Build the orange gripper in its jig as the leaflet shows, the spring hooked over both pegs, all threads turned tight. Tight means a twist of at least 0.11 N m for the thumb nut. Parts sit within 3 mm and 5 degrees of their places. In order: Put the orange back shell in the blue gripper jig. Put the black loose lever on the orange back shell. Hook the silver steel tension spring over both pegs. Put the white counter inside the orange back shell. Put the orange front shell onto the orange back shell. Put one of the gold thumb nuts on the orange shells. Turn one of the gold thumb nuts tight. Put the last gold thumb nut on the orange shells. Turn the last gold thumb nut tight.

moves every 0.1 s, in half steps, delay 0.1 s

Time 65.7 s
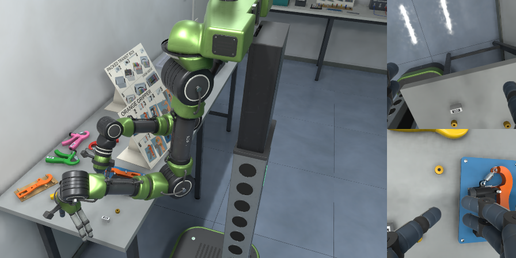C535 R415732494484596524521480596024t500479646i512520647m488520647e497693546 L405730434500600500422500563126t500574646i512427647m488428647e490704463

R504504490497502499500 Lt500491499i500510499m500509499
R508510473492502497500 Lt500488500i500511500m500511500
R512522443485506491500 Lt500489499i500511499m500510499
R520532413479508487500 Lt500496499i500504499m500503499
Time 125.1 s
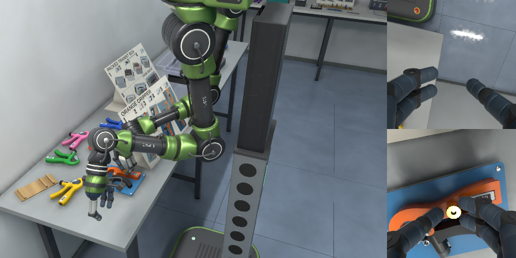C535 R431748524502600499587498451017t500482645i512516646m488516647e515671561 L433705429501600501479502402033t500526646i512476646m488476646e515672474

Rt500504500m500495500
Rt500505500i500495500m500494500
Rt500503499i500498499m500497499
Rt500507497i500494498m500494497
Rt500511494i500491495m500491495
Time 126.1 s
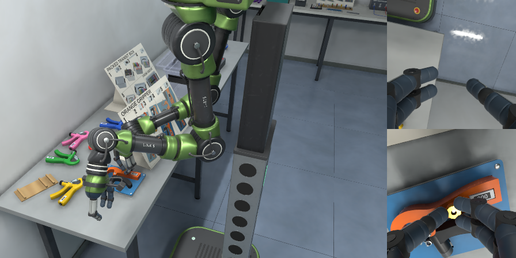C535 R431748525501600499580498440006t500488644i512511646m488511646e514671560 L433705429501600501479502402033t500526646i512476646m488476646e515672474

R503498503500620500500
R505498502502634499500t500507497i500495498m500493497
R505498502502640499500t500508497i500494498m500492497
R505498502501640497500t500510496i500492497m500491496
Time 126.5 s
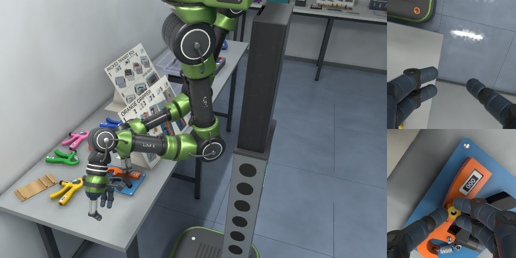C535 R431748525500600498517498401007t500487644i512511646m488511646e504667553 L433705429501600501479502402033t500526646i512476646m488476646e515672474

R504498500501640497500t500511496m500490496
R506498499501638497500i500491497
R506498499499638498500
R506498499499636498500i500492497
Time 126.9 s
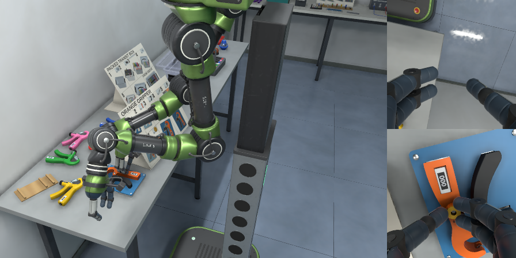C535 R432748524498600499437498422006t500488645i512510646m488511646e492661550 L433705429501600501479502402033t500526646i512476646m488476646e515671474

R504498500499636498500
R504498498499634498500
R504500498499636498500
R504500498497638499500
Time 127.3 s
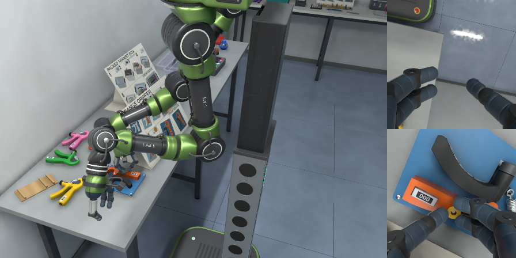C535 R432748524498600501400498493006t500488645i512510646m488511646e490661554 L433705429501600501479502402033t500526646i512476646m488476646e515671474

R502498499498640501500
R501500497498640501500
R501500497498640501500
R501500497496640502500
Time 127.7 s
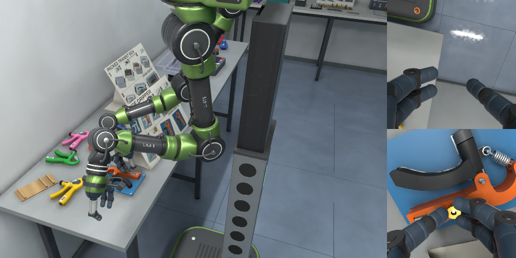C535 R432748524499600503428498570006t500488645i512510646m488511646e497666561 L433705429501600501479502402033t500526646i512476646m488476646e515671474

R499498498497640503500
R500498500497640503500
R498498501499636503500
R498500501499628503500
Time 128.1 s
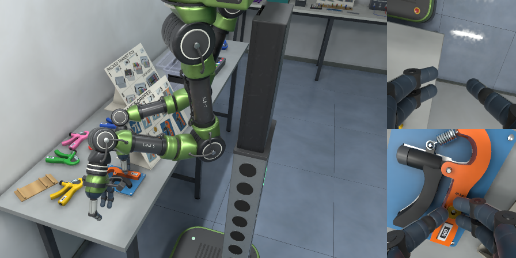C535 R431748523501600502504497600006t500488645i512510646m488511646e511671565 L433705429501600501479502402033t500526646i512476646m488476646e515671474

R498500501499618503500
R500500500500608504500
R501500502500596504500
R501500502502584504500
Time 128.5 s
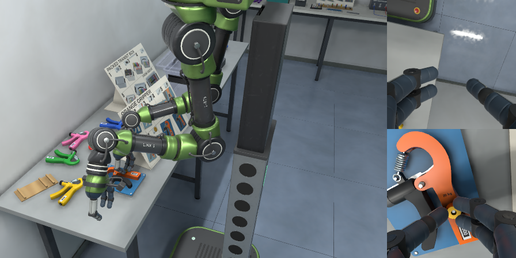C535 R431748524502600502566497575006t500488645i512510646m488511646e519672567 L433705429501600501479502402033t500526646i512476646m488476646e515671474

R501500502501562502500
R503500501501534502500
hold
hold
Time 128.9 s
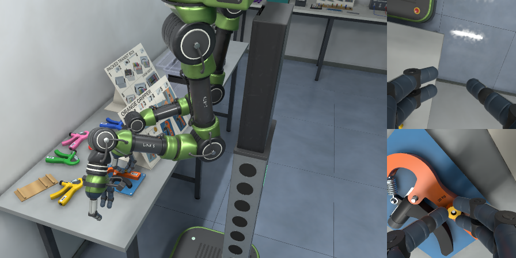C535 R431748524502600501584497554006t500488645i512510646m488511646e521672567 L433705429501600501479502402033t500526646i512476646m488476646e515672474

hold
R503498501501494502500t500508497i500494498m500492497
R502498499501484502500t500503499i500498499m500497499
R502496499498460501500t500499500i500501500m500501500
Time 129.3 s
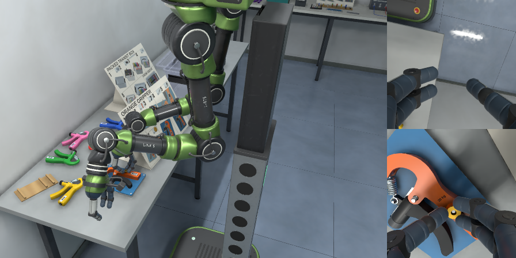C535 R431748524502600502582498557007t500487645i512511646m488511646e521672567 L433705429501600501479502402033t500526646i512476646m488476646e515672474

R502496499498434501500t500498500i500502500m500502500
R502496499498414501500t500497500i500503500m500504500
R504496498498404501500
R502496499498394501500
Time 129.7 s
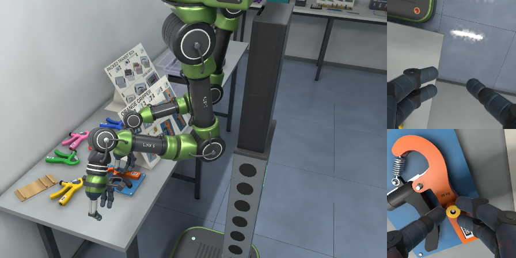C535 R431748523501600502548498588013t500484645i512514647m488515647e518672567 L433705429501600501479502402033t500526646i512476646m488476646e515672474

R504498498500386500500
R502498499500378500500
R504498500500372500500i500502500m500501500
R505498502499368498500t500499500
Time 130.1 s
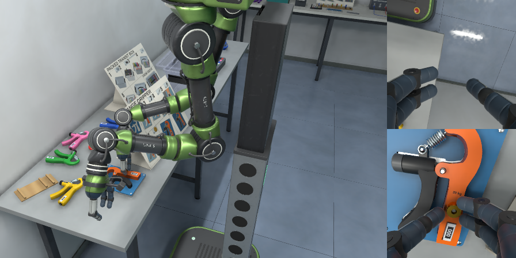C535 R431748523499600502478498598015t500484645i512515647m488516647e508670564 L433705429501600501479502402033t500526646i512476646m488476646e515672474

R505498502499368498500
R503498503499368498500
R504498505502368499500
R504498505502368499500
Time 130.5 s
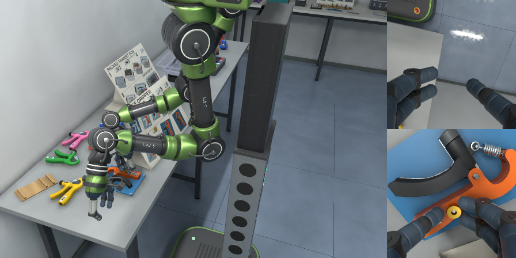C535 R432748524498600500415498552017t500483645i512516647m488516647e495665559 L433705429501600501479502402033t500526646i512476646m488476646e515671474

R504498505502368499500
R502498506502370499500
R502498506502372499500
R502498504503372501500
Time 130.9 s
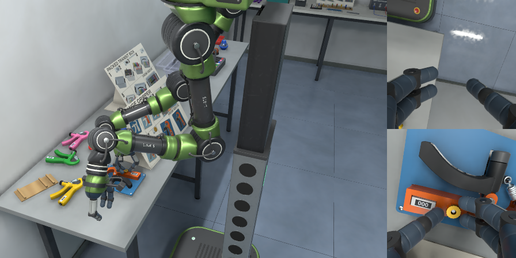C535 R432748524498600498403498476017t500483645i512517647m488516647e490661553 L433705429501600501479502402033t500526646i512476646m488476646e515671474

R502498504503372501500
R499498503503372501500
R499498503503370501500
R502498504503368501500
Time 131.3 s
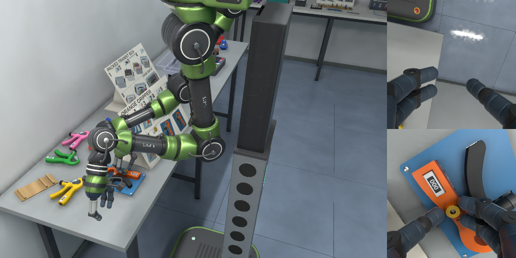C535 R431748524499600498448498414017t500483645i512517647m488516647e493662550 L433705429501600501479502402033t500526646i512476646m488476646e515671474

R502498504501368502500
R501498502501368502500
R500500500501368502500
R500500500501368502500
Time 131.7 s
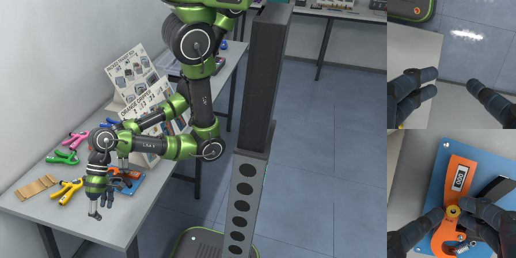C535 R431748525501600498526498403017t500483645i512517647m488517647e504667554 L433705429501600501479502402033t500526646i512476646m488476646e515671474

R500500500500372500500
R500500500498388501500
R502502499498412501500
R502502499497448503500
